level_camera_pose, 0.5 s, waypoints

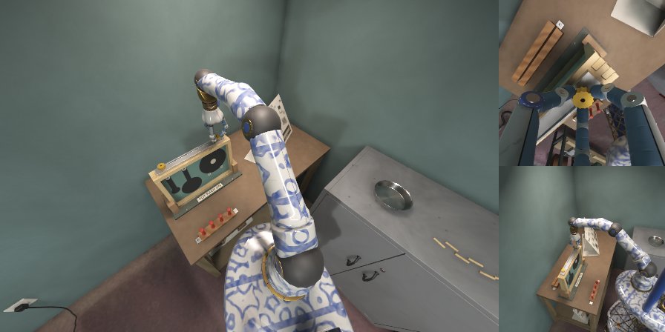R -155 520 599, 0 100 0, 81 0 -59, 25, tips 0 -19 146, 18 11 146, -18 12 146. Base. Camera 836, 0 78 63, 100 0 0
R461630400500600500581500441025t500500500i500500500m500500500 B500500500

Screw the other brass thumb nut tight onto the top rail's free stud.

R462630399500600500597500474034t500495500i504503500m495502500
